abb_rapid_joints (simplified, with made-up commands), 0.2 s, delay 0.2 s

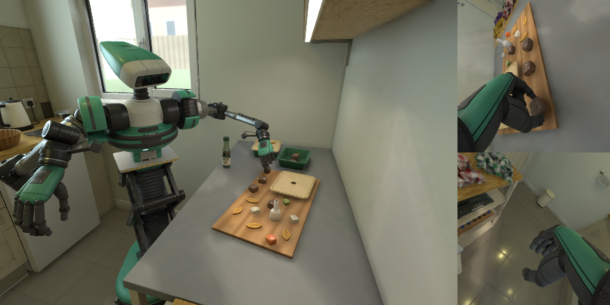R joints 51 54 -24 113 35 -109 61, 520 -349 177, 0 -1 -100, 78 -63 0, 40, tips 15 19 124, 21 74 125, 4 74 126, -12 75 122, -27 77 109. L joints 116 124 -116 114 101 -52 -67, 343 503 38, 21 21 -96, -71 71 0, 18, tips 15 -23 124, 15 -69 126, 6 -44 68, -10 -40 61, -21 -40 55. Torso joints 241. Base. Camera 1139 -245 540, -78 51 -36, 55 84 0
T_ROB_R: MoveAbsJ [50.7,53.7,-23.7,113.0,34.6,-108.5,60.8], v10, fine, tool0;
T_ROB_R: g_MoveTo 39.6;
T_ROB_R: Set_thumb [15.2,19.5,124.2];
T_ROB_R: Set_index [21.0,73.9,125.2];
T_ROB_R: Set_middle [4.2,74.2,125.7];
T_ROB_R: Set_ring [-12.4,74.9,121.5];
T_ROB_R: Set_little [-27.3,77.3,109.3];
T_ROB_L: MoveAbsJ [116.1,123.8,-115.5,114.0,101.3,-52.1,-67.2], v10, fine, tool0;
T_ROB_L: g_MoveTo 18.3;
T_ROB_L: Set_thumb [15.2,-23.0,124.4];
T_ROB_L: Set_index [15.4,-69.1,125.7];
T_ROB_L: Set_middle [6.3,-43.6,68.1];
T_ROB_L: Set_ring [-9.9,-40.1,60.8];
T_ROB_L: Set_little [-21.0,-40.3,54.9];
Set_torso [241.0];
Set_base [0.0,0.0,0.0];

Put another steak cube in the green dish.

T_ROB_R: g_MoveTo 39.9;
T_ROB_R: Set_thumb [14.7,18.8,124.4];
T_ROB_R: Set_index [20.9,74.3,126.0];
T_ROB_R: Set_middle [4.2,74.1,125.7];
T_ROB_R: Set_ring [-12.4,75.2,121.5];
T_ROB_R: Set_little [-27.6,77.3,109.3];
T_ROB_L: MoveAbsJ [116.1,124.0,-109.1,112.9,104.4,-58.5,-68.3], v150, fine, tool0;
T_ROB_L: g_MoveTo 3.4;
T_ROB_L: Set_thumb [15.9,-30.1,123.3];
T_ROB_L: Set_index [16.2,-62.1,124.6];
T_ROB_L: Set_middle [6.3,-43.6,66.0];
T_ROB_L: Set_ring [-9.9,-40.1,58.6];
T_ROB_L: Set_little [-20.9,-39.8,53.7];
